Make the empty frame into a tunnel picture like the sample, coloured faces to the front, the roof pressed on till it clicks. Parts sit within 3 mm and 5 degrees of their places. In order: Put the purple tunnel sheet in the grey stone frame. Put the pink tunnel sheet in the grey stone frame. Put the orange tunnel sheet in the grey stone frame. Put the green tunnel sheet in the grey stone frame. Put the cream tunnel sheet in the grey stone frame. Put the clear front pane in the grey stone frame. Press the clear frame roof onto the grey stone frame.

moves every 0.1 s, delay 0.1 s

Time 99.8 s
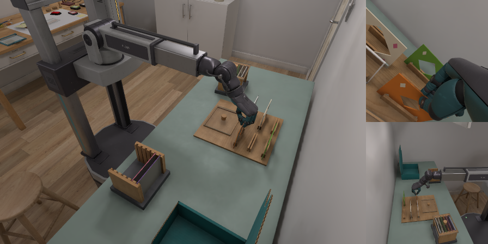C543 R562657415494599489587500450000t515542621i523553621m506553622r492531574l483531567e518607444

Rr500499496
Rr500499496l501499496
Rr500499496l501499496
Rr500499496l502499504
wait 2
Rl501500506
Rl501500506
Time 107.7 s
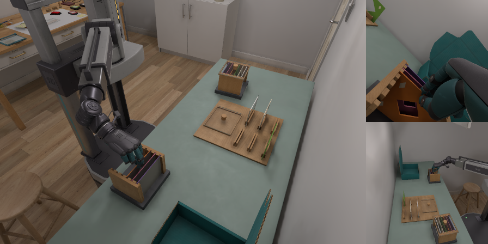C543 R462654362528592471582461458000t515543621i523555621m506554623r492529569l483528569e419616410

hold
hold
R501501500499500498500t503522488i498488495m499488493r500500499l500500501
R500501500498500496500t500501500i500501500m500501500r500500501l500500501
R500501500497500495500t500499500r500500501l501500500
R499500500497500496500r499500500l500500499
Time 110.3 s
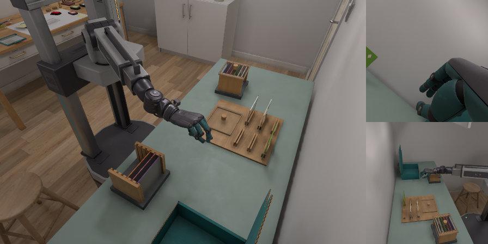C543 R525643382549577458568437463016t515532622i524563623m506563623r492531578l482532571e465619430

R565498518508500512500
R566498518508500514500
R565498517509501516500
R564497516510501518500
R564498516511501518500
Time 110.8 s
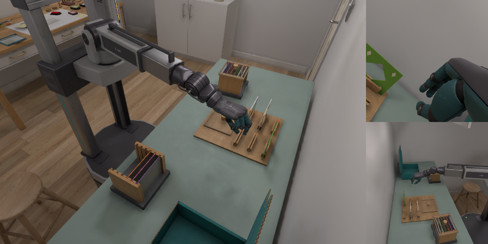C543 R558643392525593472582464455016t515532622i524563623m506563623r492531578l482532571e502606432

R564500517511501518500
R561503516510500518500
R550509513509500516500
R536515509507500512500
R520516504504500506500
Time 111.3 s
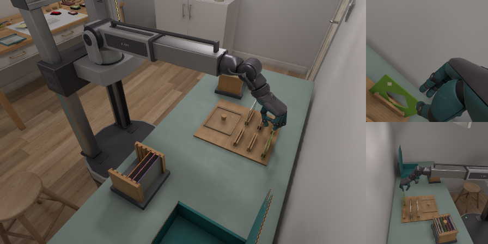C543 R586648400495599489587499450016t515532622i524563623m506563623r492531578l482532571e540598430

R509513502
R501507500
R499502500500500500500
hold
R500500499
hold
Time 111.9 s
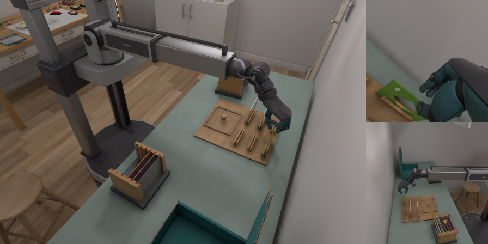C543 R587651401494599489587500450016t515532622i524563623m506563623r492531578l482532571e543601430

hold
R499500499
R499500498
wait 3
R501503498
R503507497
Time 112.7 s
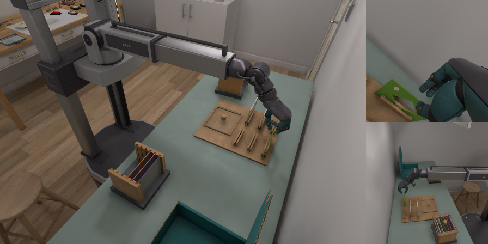C543 R587651400494599489587500450016t515532622i524563623m506563623r492531578l482532571e543602429

R502510497
R501511499
R500507499
hold
hold
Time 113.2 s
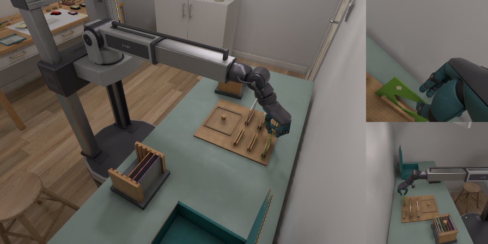C543 R588655399494599489587500450016t515532622i524563623m506563623r492531578l482532571e544605428

R499500500
hold
hold
hold
R500500500
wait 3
R500504499t500504500i500496499m500497500
R500507499501500500500t500505500i500494499m500496500
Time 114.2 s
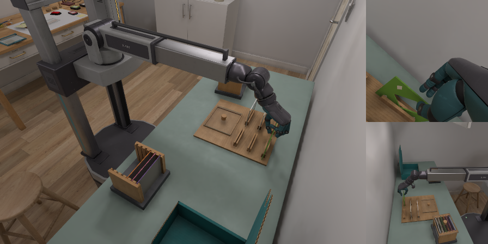C543 R588655400494599489587500450015t515532622i524563623m506563623r492531578l482532571e543606429

R500506499t500505500i500496499m500496500
Rt500504500i500499500m500495500
Rt500504500i500498499m500495500
R500500500t500504500i500496499m500495500
Rt500505500i500497499m500495500
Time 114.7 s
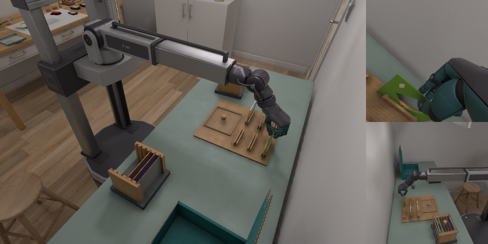C543 R588657400494599490587500450001t515539622i524556621m506555623r492531578l482532571e544607428

Rt500499500i500503501
Ri500501501m501500500
Rt500499499i500502501m500501499
Ri500497499
Ri500495499
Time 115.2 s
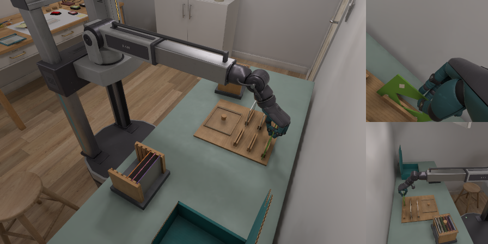C543 R588657400494599490587500450003t515538622i524557622m506555623r492531578l482532571e544607428

Ri500496499
Ri500497499
Rt501510496i499498499m500496498r500500499l501501499
Rt504527486i497490496m499487493r500499496l501500497
Rt507540474i495482492m498480488l502499496
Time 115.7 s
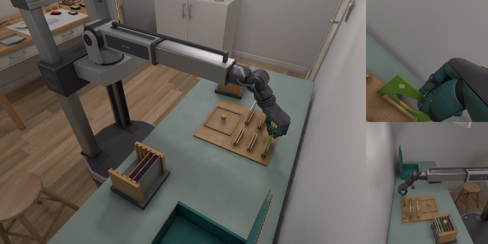C543 R588657400494599490587500450000t515540621i524554621m506554622r492531578l482532570e544607428

Rt507540472i495478490m498479487r500499496l502499496
Rr500499496l502499496
Rm498479486r500499496l501499496
Rm498479487r500499496l501499496
Rr500499496l501500496
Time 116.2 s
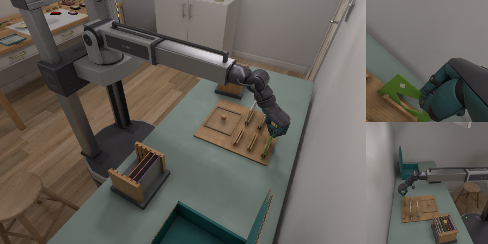C543 R588657400494599490587500450000t515542621i523553621m506553622r492530572l483530563e544607428

Rr500499496l501500497
Rr500499496l502499505
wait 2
Rl502500507
hold
Rr499500497l502501507
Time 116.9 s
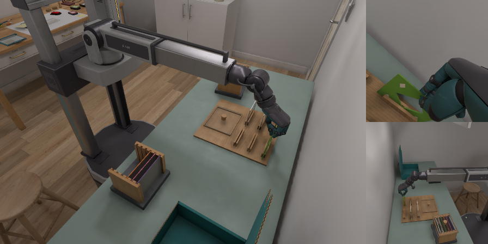C543 R588657400494599490587500450000t515542621i523553621m506553622r493529569l483528568e544607428

hold
hold
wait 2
R500496499
R500491499
R500482500
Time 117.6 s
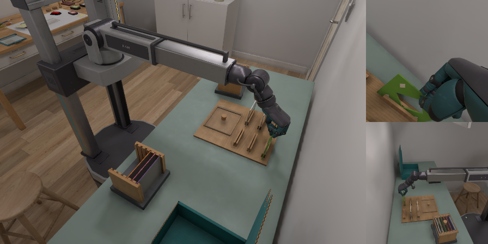C543 R588656399494599490587500450000t515542621i523553621m506553622r492529568l483528571e544605428

R499473500
R494462498
R487453496499500499500
R476453495495500492500
R466458493491500485500
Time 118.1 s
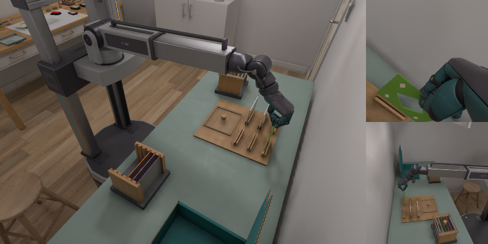C543 R583636398499599487587495450000t515542621i523553621m506553622r492529568l483528571e537589429

R456468491488500481500
R451477489488501481500
R447485488489501483500
R446490487491500485500
R446496486492500488500
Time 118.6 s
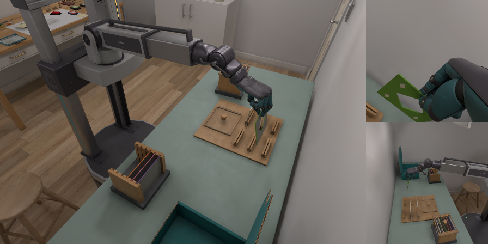C543 R559623392529590468579459455000t515542621i523553621m506553622r492529568l483528571e501592434

R446499485493501491500
R446500486495501494500
R446500486497501496500
R447501485
R448501485499501501500
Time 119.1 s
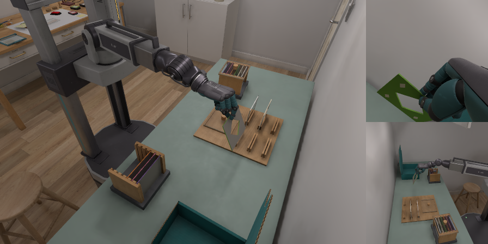C543 R533622386538584461574447458000t515542621i523553621m506553622r492529568l483528571e473597432

R448501485500501504500
R448500486502501506500
R449500485504501508500
R449499485504501509500
R449500484505501511500
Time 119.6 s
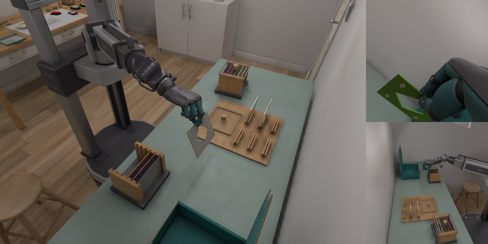C543 R505623378530588463577455456000t515542621i523553621m506553622r492529568l483528571e452593427

R449500485506501513500
R450499484507501515500
R450499484508501515500
R450500484508500516500
R452501485508500516500
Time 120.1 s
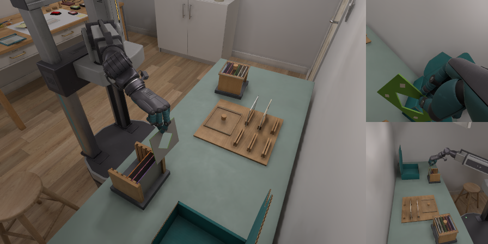C543 R478623371509596473584478451000t515542621i523553621m506553622r492529568l483528571e438584417

R459501487507501515500
R469503490506501511500
R480504493504500507500
R488504495
R495503497
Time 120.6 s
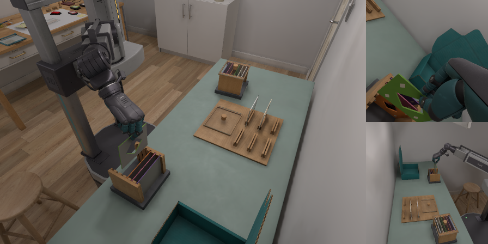C543 R459624366491598482587499450000t515542621i523553621m506553622r492529568l483528571e431580409

hold
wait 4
R502500500
hold
hold
R501500500
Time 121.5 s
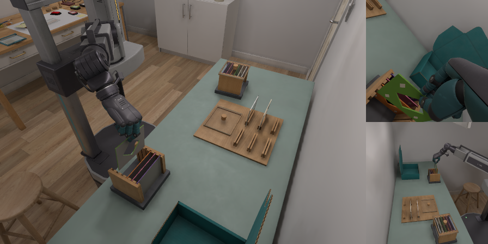C543 R459625366491598482587499450000t515542621i523553621m506553622r492529568l483528571e431580409

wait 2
R501502500499500498500
R501505499498500496500
R501505499
R501505499
R501505500
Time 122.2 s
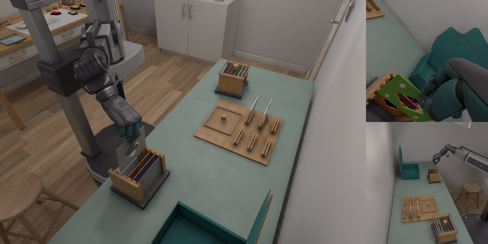C543 R459626366494598481587495450000t515542621i523553621m506553622r492529568l483528571e430583410

R501507500
R502506501
R503506502
R502507502
R501509500501500499500
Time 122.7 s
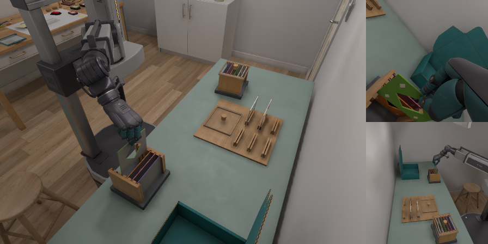C543 R459630366494598481587495450000t515542621i523553621m506553622r492529568l483528571e430586410

R498512495504500497500
R496513491507500496500
R497509492506500497500
hold
hold
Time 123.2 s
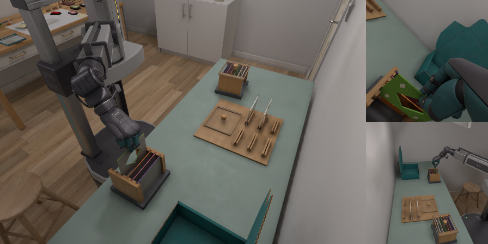C543 R458635364499599488586495450000t515542621i523553621m506553622r492529568l483528571e427589405

hold
R500513501498500496500
R499527502496499492500
R498536502494499488500
R498538501492500485500
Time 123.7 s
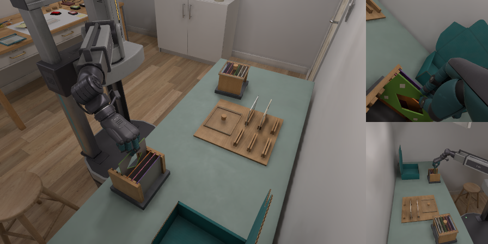C543 R458646365512598482585481452000t515542621i523553621m506553622r492529568l483528571e423600408

R498532501491500483500
R498522501491500484500
R499513501494501490500
R500507500
hold
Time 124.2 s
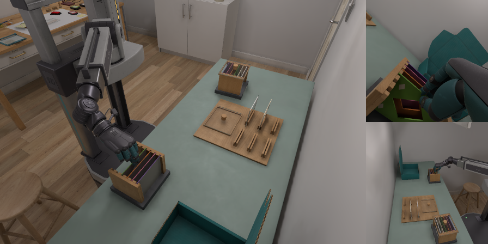C543 R457654365529592472580461454000t514543620i523554621m506554623r492529568l483528571e416617413

hold
hold
R500501500499500498500t503521489i498488496m499488494l501500500
R500501500498500496500t500501500i500501500m500501500l500500501
R499501500497500496500t500499500l501500500
R499500501497500496500l501500500
